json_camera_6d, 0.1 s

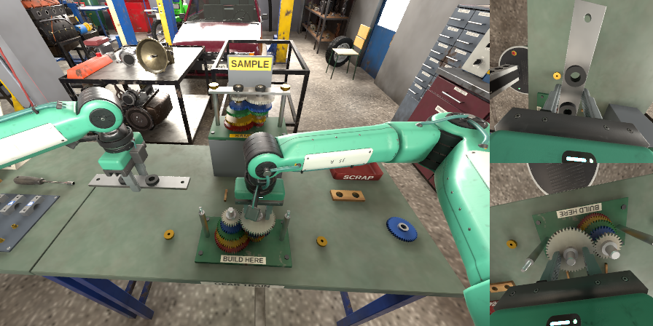R 33 137 529, 0 73 69, -100 -3 3, 42. L -284 47 533, 0 73 68, 4 -68 73, 39. Base. Camera 607, 0 -73 -68
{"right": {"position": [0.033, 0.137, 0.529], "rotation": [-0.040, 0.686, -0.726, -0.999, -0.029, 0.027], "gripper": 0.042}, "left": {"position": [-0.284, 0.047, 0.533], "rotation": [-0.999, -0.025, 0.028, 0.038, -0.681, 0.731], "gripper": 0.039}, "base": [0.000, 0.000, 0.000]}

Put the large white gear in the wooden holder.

{"right": {"position": [0.034, 0.137, 0.528], "rotation": [-0.040, 0.686, -0.726, -0.999, -0.030, 0.027], "gripper": 0.002}, "left": {"position": [-0.284, 0.047, 0.532], "rotation": [-0.999, -0.026, 0.027, 0.038, -0.682, 0.731], "gripper": 0.030}, "base": [0.000, 0.000, 0.000]}
